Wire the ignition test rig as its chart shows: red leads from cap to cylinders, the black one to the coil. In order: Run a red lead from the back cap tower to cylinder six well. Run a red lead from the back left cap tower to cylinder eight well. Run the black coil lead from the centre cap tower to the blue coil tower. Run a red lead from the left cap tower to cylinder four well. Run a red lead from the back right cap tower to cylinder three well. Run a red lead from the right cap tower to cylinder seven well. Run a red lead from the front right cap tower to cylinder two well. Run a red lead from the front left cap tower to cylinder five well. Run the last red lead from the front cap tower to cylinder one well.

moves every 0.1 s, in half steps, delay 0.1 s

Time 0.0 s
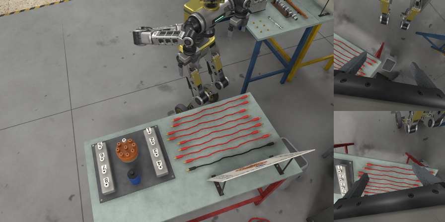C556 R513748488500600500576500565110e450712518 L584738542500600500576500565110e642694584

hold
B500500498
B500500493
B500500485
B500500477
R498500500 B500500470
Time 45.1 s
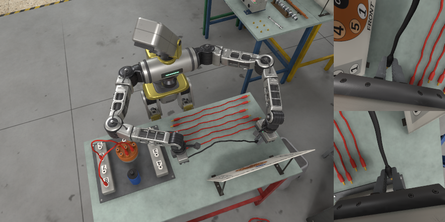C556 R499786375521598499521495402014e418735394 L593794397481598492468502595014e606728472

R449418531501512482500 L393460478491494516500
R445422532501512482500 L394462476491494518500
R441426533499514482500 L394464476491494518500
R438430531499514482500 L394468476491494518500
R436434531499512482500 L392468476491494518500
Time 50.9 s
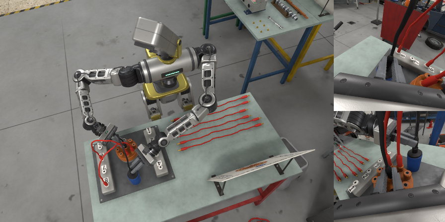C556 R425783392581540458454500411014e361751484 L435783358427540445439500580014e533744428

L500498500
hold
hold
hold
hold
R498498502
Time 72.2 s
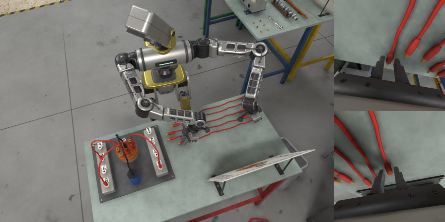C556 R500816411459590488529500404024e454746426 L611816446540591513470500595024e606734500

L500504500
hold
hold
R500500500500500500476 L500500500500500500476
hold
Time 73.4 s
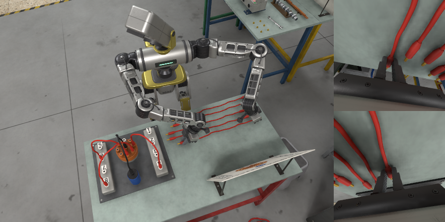C556 R500816411461591488529501404014e453746425 L611816445539591512470500595014e606734501

R496468499509500472500 L489466496491500528500
R494468499511500468500 L483468495489500532500
R491466497512500465500 L474468492490500534500
R485466495512500463500 L463466488488500537500
R479466494512502463500 L450466482488500537500
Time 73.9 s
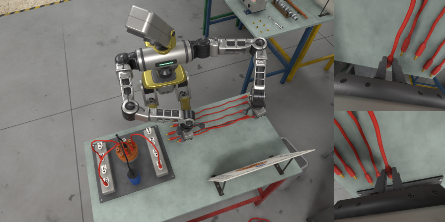C556 R499806410487599496530500405014e435742420 L607807444513599504470500595014e607733511

R477460498507506468500 L429466476486498535500
R478454500501512473500 L409466469485494533500
R478454502496518476500 L398468465487490529500
R474460501495522481500 L392470462486490525500
R465468498493524481500 L390474460486490523500e498490478
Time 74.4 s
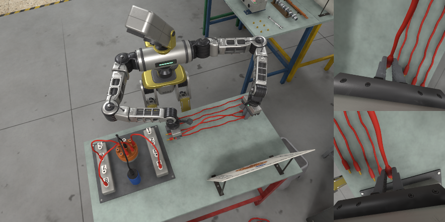C556 R493795410516599498521495402014e413741419 L586797437482598491466502594014e608733513

R457474497492524479500 L390480460486490525500e497486470
R449482497492524479500 L390484460486490525500e498494466
R442486496492526479500 L391486460486490523500e495500462
R438486495492528479500 L391490460486492523500e494500456
R432490494492528477500 L391492458486492523500e491496451
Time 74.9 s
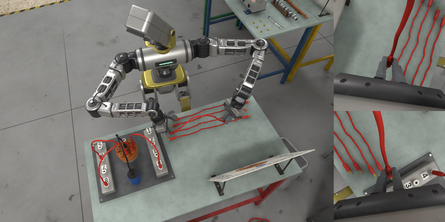C556 R481788409533593485496486401014e391740426 L556792427463590477456505590014e607731504

R430488492490528477500 L391492460488490522500e488498445
R428486492490528477500 L396492461487490520500
R428484492490528477500 L400494463487492520500
R425484491492528475500 L404496464487492520500
R425482489492528475500 L407494466487492519500
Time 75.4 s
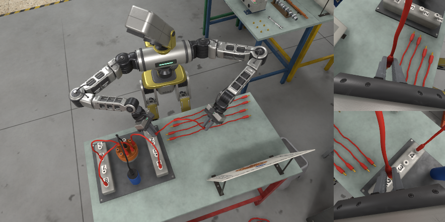C556 R460784407547581464463481409014e363740451 L524790415447576462447505585014e601732485

R427480488490528477500 L411494465487492519500
R429478486490528477500 L415494464489492518500
R428478484490528477500 L417494466489492518500
R428476482490528477500 L419492467489492516500e463542450
R428474482490528475500 L423492469489492516500e462548456
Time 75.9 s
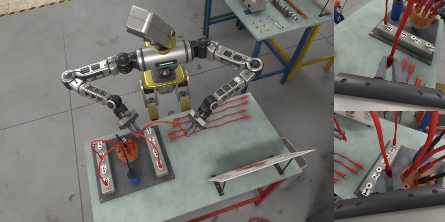C556 R441779404551567446439484422014e353735472 L502789407439563452441504581014e594737472

R429474478492528475500 L425490468491492516500
R428472474492530475500 L428490470491492516500
R430472470490530477500 L432490469491492516500
R435476467490528477500 L434492469490492514500
R458492455493522481500 L432504461492494512500e442552470
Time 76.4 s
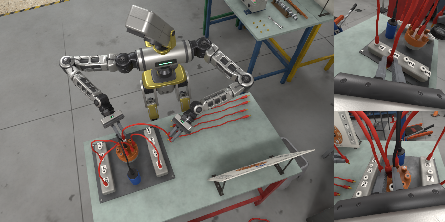C556 R420771397546548425416495445014e350729493 L480786399434548442435501576014e580755461

R482508446494514489500 L434518457494496509500e435540467
R505518446497508494500 L446526459e443530474
R516522454 L462526466
R518520466 L473520474
R514514477 L481516483
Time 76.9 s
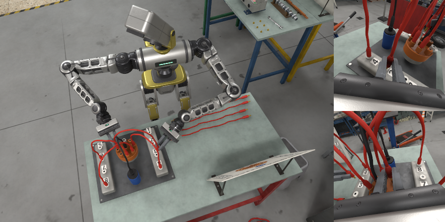C556 R419774384542542420411500454014e350734481 L465790389433542439433500574014e566762454

R506508489 L490508492
hold
hold
hold
R498510500 L500510500
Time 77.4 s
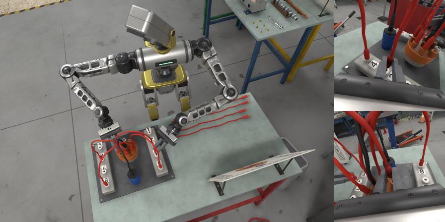C556 R420776382542542420411500454014e351734479 L463792387433542439433500574014e564763454

R496520501498500500500 L502518500
R498524500 L500522500
R500520502e500512498 L500520498e498506502
R502512502 L500512500e498508502
L502506500500500500500e501508504
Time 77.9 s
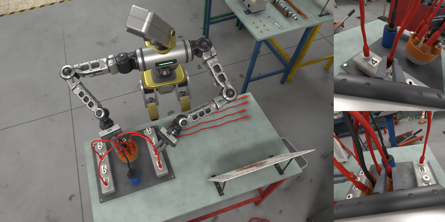C556 R419780382542541419411500454014e351735479 L463796387433542439433500574014e563765454

R500504500502500500500 Le500504502
hold
hold
R496510501 L502512500
R496516501e501516504 L500518500e498504502
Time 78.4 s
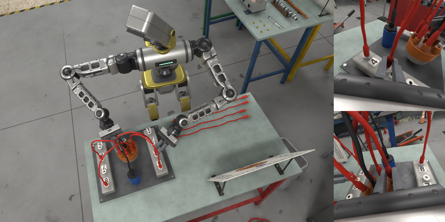C556 R419780383542541419411500454014e351736479 L463796387432541439433500574014e563766455

R496522501e501524504 L500524500e495516507
R500522500e502522502 L500524500
R500518500 L500532500
L500536500
hold
